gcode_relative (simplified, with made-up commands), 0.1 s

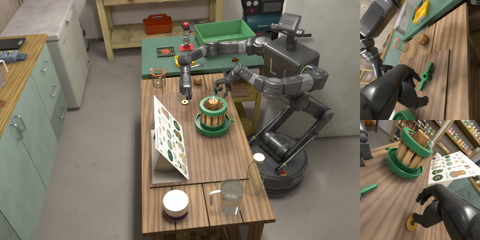R 588 -252 86, 3 5 -100, 50 86 6, 29, tips 15 25 125, 24 69 125, 6 69 126, -10 40 66, -21 39 60. L 411 -162 82, 27 10 -96, -32 95 1, 28, tips 15 -17 125, 15 -77 125, 7 -43 74, -10 -40 66, -22 -39 59. Base. Camera 1410 1123 1286, -36 -66 -66, -86 51 -4

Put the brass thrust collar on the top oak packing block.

T1 G91 G1 X2.5 Y-8.5 Z-6.2 A-0.9 B0.5 C0.0 S29.3
T2 G91 G1 X4.3 Y-12.9 Z-1.4 A0.0 B-0.8 C0.2 S28.2
